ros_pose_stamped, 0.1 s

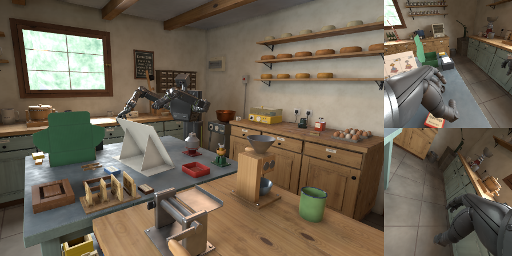R 616 -303 122, 0 0 -100, 62 -79 0, 62, tips 13 2 105, 20 76 106, 5 77 105, -8 34 56, -18 33 50. L 617 139 283, -15 -57 -81, -97 26 0, 25, tips 13 -13 90, 14 -66 91, 5 -37 62, -8 -34 55, -18 -33 50. Base. Camera 1901 1373 491, -81 -56 -20, -57 82 2
right_pose: {position: {x: 0.6163, y: -0.3030, z: 0.1224}, orientation: {x: 0.945, y: 0.327, z: 0.001, w: 0.002}}
right_gripper: {position: 0.0619}
right_thumb: {thumb_x: 0.0126, thumb_y: 0.0020, thumb_z: 0.1046}
right_index: {index_x: 0.0198, index_y: 0.0762, index_z: 0.1057}
right_middle: {middle_x: 0.0050, middle_y: 0.0768, middle_z: 0.1053}
right_ring: {ring_x: -0.0082, ring_y: 0.0340, ring_z: 0.0557}
right_little: {little_x: -0.0180, little_y: 0.0329, little_z: 0.0497}
left_pose: {position: {x: 0.6174, y: 0.1387, z: 0.2829}, orientation: {x: 0.578, y: -0.755, z: 0.191, w: 0.246}}
left_gripper: {position: 0.0252}
left_thumb: {thumb_x: 0.0134, thumb_y: -0.0133, thumb_z: 0.0902}
left_index: {index_x: 0.0136, index_y: -0.0656, index_z: 0.0912}
left_middle: {middle_x: 0.0055, middle_y: -0.0365, middle_z: 0.0619}
left_ring: {ring_x: -0.0085, ring_y: -0.0343, ring_z: 0.0551}
left_little: {little_x: -0.0180, little_y: -0.0328, little_z: 0.0498}
base: {forward: 0.0000, left: 0.0000, turn_left: 0.000}

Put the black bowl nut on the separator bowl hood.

right_pose: {position: {x: 0.6172, y: -0.3025, z: 0.1218}, orientation: {x: 0.945, y: 0.328, z: 0.000, w: 0.003}}
right_gripper: {position: 0.0622}
right_thumb: {thumb_x: 0.0123, thumb_y: 0.0015, thumb_z: 0.1046}
right_index: {index_x: 0.0198, index_y: 0.0767, index_z: 0.1056}
right_middle: {middle_x: 0.0050, middle_y: 0.0771, middle_z: 0.1053}
right_little: {little_x: -0.0180, little_y: 0.0329, little_z: 0.0496}
left_pose: {position: {x: 0.6185, y: 0.1391, z: 0.2822}, orientation: {x: 0.577, y: -0.754, z: 0.191, w: 0.247}}
left_thumb: {thumb_x: 0.0134, thumb_y: -0.0134, thumb_z: 0.0901}
left_middle: {middle_x: 0.0055, middle_y: -0.0367, middle_z: 0.0614}
left_ring: {ring_x: -0.0085, ring_y: -0.0343, ring_z: 0.0552}
left_little: {little_x: -0.0178, little_y: -0.0328, little_z: 0.0495}
base: {forward: -0.0055, left: -0.0526, turn_left: 0.041}
